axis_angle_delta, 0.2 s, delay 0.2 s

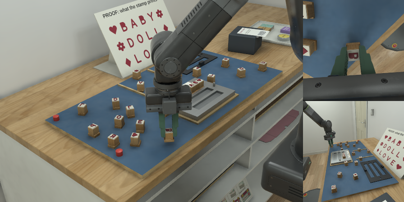R 394 207 53, 0 0 -100, -74 -67 0, 19. Camera -111 864 604, 57 -67 -48, -77 -63 -4

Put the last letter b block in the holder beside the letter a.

position: 2.0 -4.4 4.9; rotation: 0.00 -0.01 -1.00 8.5; gripper: 0.0
